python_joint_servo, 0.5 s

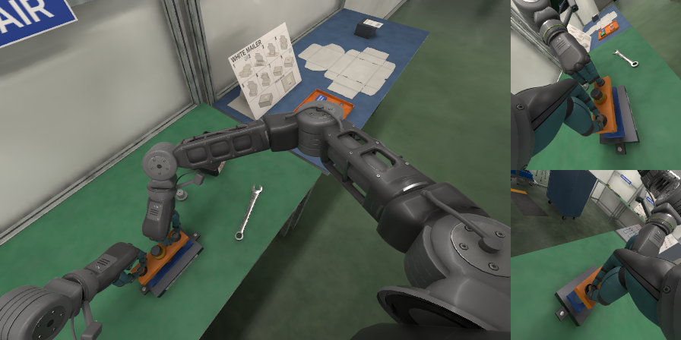R joints 74 36 -85 90 111 -68 -67, 486 -54 120, 0 1 -100, -39 92 1, 4, tips 16 33 125, 16 60 125, 7 44 64, -10 42 57. L joints 81 45 -96 109 83 -43 -6, 486 54 121, 1 0 -100, -35 94 0, 4, tips 14 -33 124, 16 -59 125, 6 -44 63, -10 -42 57. Torso joints 399. Base. Camera 204 -55 701, 35 -43 -83, -78 -63 0
right.servo_j([1.294, 0.624, -1.486, 1.572, 1.942, -1.183, -1.165])
right.gripper.move(0.004)
right.move_thumb(0.016, 0.033, 0.125)
right.move_index(0.016, 0.060, 0.125)
right.move_middle(0.007, 0.044, 0.064)
right.move_ring(-0.010, 0.042, 0.057)
left.servo_j([1.415, 0.787, -1.678, 1.899, 1.449, -0.759, -0.106])
left.gripper.move(0.004)
left.move_thumb(0.014, -0.033, 0.124)
left.move_index(0.016, -0.059, 0.125)
left.move_middle(0.006, -0.044, 0.063)
left.move_ring(-0.010, -0.042, 0.057)
torso.move(0.399)
base.move(0.000, 0.000, 0.000)

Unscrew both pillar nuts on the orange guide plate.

right.servo_j([1.358, 0.349, -1.542, 1.242, 2.013, -1.680, -1.892])
right.gripper.move(0.000)
right.move_thumb(0.017, 0.051, 0.119)
right.move_index(0.018, 0.044, 0.120)
right.move_middle(0.007, 0.044, 0.063)
right.move_ring(-0.010, 0.042, 0.056)
left.servo_j([1.141, 0.712, -1.429, 2.081, 0.658, -1.274, 1.074])
left.gripper.move(0.000)
left.move_thumb(0.019, -0.051, 0.118)
left.move_index(0.018, -0.043, 0.119)
left.move_middle(0.006, -0.045, 0.063)
left.move_ring(-0.010, -0.043, 0.056)
